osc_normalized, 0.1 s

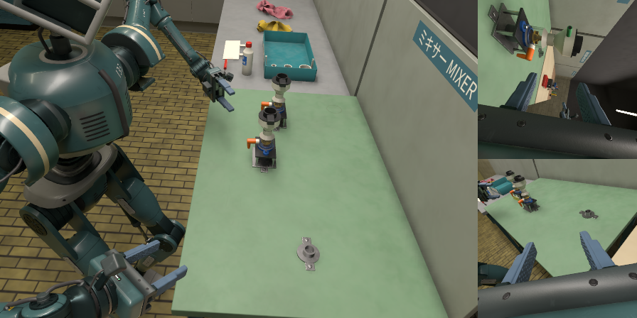R 426 -266 215, 33 88 -34, 94 -35 -1, 66. L 292 375 158, 81 -57 -11, 5 -13 99, 60. Base. Camera 648 -553 775, -24 71 -66, 93 36 5

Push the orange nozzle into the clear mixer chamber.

done
